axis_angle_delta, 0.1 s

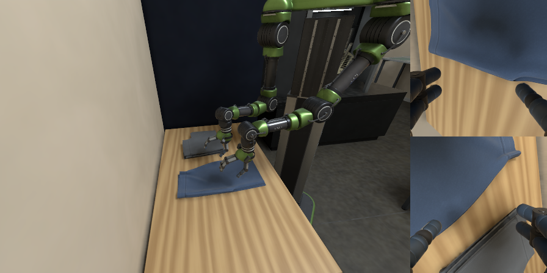R 421 -394 122, 31 -44 -84, 35 -77 53, 90, tips 0 -54 145, 12 53 147, -12 53 147. L 542 -222 127, 37 -44 -82, -52 63 -58, 89, tips 0 54 146, 12 -53 147, -12 -52 147. Base. Camera 1194 83 761, -71 -49 -51, -55 84 -4

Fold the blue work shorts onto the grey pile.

right position: -1.6 1.4 0.3; rotation: -0.24 0.33 0.91 6.6; gripper: 9.0; thumb: 0.0 0.0 0.0; index: 0.0 0.1 0.0; middle: 0.0 0.0 0.0
left position: 0.1 0.0 0.0; rotation: 0.67 -0.74 0.00 0.1; gripper: 9.0; thumb: 0.0 0.0 0.0; index: 0.0 0.0 0.0; middle: 0.0 0.0 0.0
base: 0.0 0.0 0.0
